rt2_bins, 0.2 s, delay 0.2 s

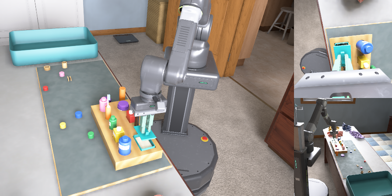R 552 -180 817, 6 -3 -100, 47 -88 6, 11. Base. Camera 1246 -162 1400, -83 -3 -55, -8 99 8

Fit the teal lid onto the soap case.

0 128 128 127 128 128 128 255 128 128 128
